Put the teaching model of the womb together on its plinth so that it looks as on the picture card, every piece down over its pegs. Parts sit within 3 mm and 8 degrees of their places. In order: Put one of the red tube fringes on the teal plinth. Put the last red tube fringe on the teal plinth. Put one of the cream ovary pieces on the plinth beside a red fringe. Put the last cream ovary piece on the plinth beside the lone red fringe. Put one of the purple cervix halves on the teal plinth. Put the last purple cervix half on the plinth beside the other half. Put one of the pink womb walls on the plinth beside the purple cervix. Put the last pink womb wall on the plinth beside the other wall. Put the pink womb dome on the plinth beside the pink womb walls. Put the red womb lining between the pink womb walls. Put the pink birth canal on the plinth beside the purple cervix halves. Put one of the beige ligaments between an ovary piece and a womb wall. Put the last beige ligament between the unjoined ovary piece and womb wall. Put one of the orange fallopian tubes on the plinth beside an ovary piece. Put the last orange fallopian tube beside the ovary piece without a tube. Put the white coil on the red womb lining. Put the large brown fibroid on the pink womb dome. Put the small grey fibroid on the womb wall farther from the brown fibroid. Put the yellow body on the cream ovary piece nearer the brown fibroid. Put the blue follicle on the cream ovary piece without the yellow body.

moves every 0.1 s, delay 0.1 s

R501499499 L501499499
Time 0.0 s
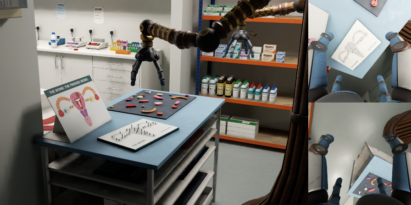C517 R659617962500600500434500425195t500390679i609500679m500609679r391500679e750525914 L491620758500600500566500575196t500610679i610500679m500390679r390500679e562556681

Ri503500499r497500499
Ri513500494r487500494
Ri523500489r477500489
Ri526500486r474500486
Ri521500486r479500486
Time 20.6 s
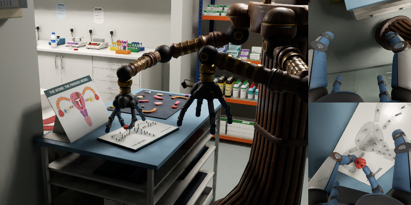C517 R462676720502600500574499433034t500474679i625500672m500527678r375500672e515593809 L555636631500600500484500599196t500610679i610500679m500390679r390500679e647587585

R481506466499490502500
R488510479499493502500
R494512493
R498512501
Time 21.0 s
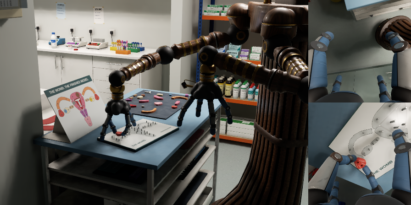C517 R456680708501600500582499442034t500474679i625500672m500527678r375500672e517592792 L555636630500600500484500599196t500610679i610500679m500390679r390500679e647587585

hold
hold
R501499502500500501500
hold
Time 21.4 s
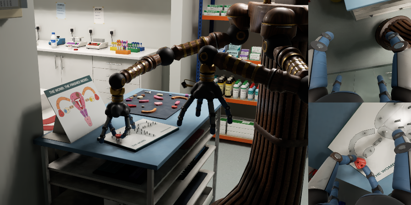C517 R455682709500600500581500442034t500474679i625500672m500527678r375500672e517593792 L555635631500600500484500599196t500610679i610500679m500390679r390500679e647587585

hold
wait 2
R501499503
hold
hold
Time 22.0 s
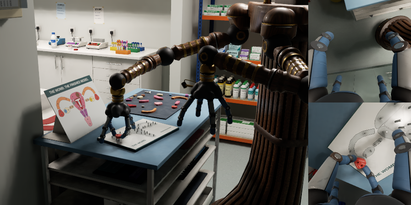C517 R455682709500600500581500442034t500474679i625500672m500527678r375500672e517594793 L555636631500600500484500599196t500610679i610500679m500390679r390500679e647587585

hold
R499499498
R498499496500501500500
R499499497
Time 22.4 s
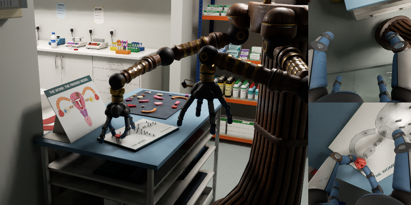C517 R455682708500600500581500441034t500474679i625500672m500527678r375500672e518593791 L555635631500600500484500599196t500610679i610500679m500390679r390500679e647587585

hold
hold
hold
hold
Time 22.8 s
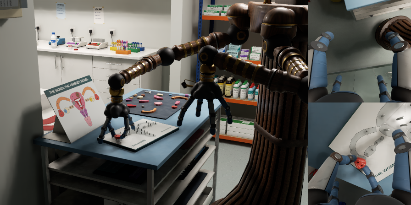C517 R454682708500600500581500441034t500474679i625500672m500527678r375500672e518593790 L555636631500600500484500599196t500610679i610500679m500390679r390500679e647587585

hold
R502502501
R502505501
R501507501
R501507501
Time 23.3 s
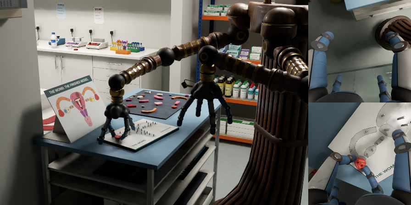C517 R455684708500600500581500441034t500474679i625500672m500527678r375500672e518595789 L555636631500600500484500599196t500610679i610500679m500390679r390500679e647587585

hold
hold
hold
hold
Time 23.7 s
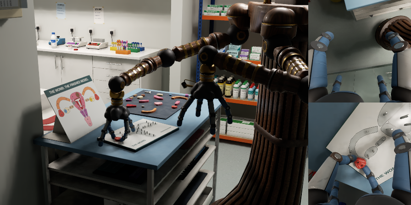C517 R455685708500600500581500441034t500474679i625500672m500527678r375500672e518595789 L555636631500600500484500599196t500610679i610500679m500390679r390500679e647587585

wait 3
R502499501
hold
hold
Rt500504499m500496499
Rt500501500m500499500
Rt500499500m500501500
